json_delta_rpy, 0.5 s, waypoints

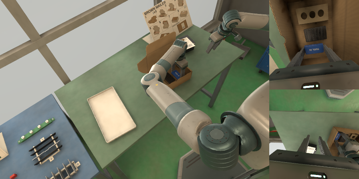R 569 -294 1031, 26 0 -97, 0 100 0, 40. L 634 -91 867, 0 0 -100, 100 0 0, 83. Base. Camera 21 477 1869, 55 -21 -81, -51 -85 -13

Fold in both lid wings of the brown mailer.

{"right": {"position": {"x": 0.1, "y": 0.1, "z": 0.0}}, "left": {"position": {"x": -0.2, "y": 0.8, "z": 14.5}, "rotation": {"roll": 0.1, "pitch": 0.1, "yaw": 0.1}, "grip": 0.77}, "base": {"forward": 0.2, "left": -0.1, "turn_left": 0.0}}
